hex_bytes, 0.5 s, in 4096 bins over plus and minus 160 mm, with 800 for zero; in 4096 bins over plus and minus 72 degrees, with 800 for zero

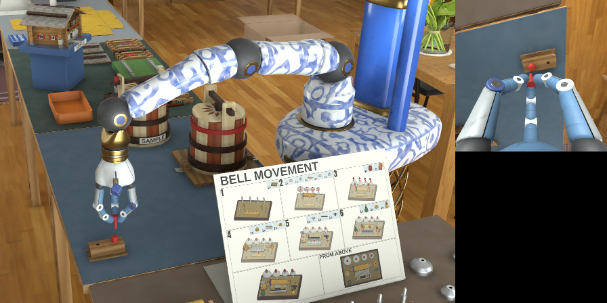R -226 803 1268, -3 100 -3, -94 -2 33, 10, tips 0 -13 146, 11 6 146, -11 6 146. Base. Camera 899, 2 44 90, 100 -4 0

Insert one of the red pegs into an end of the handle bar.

800800800800800800FFF8008008008008008008008008008087F6801
